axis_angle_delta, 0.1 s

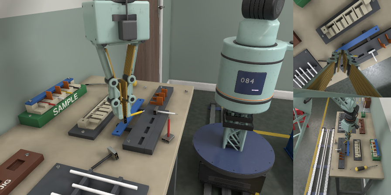R 760 -395 77, 8 2 -100, -75 66 -5, 7. Base. Camera 1170 -202 336, -85 -27 -46, -29 96 -2

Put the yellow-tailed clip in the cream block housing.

position: -3.3 -3.7 0.2; rotation: 0.02 0.15 -0.99 16.7; gripper: 0.0
